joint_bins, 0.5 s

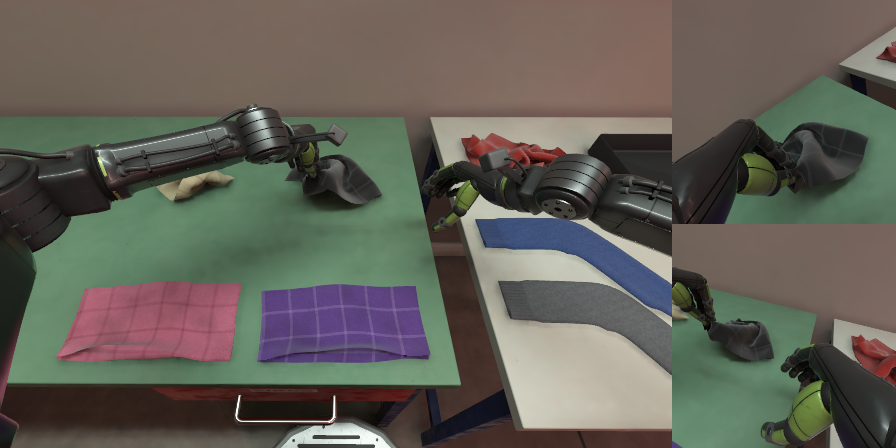R joints 69 66 -81 116 59 -40 69, 492 -177 957, 1 50 -86, 100 1 2, 70, tips 15 4 124, 21 89 125, 4 89 125, -13 90 122, -27 89 109. L joints 79 29 -89 91 41 -58 73, 607 49 946, 13 -17 -98, -99 7 -14, 0, tips 15 -39 126, 22 -51 126, 4 -50 126, -13 -47 121, -28 -49 109. Torso joints 440. Base. Head 0 52. Camera 100 -1 1403, 62 0 -79, 0 -100 0

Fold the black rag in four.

128 128 128 128 128 128 128 186 128 128 128 128 128 128 128 128 128 128 128 128 128 128 128 130 129 124 130 128 129 132 0 128 128 128 128 128 128 128 128 128 128 128 128 128 128 128 128 131 128 128 128 128
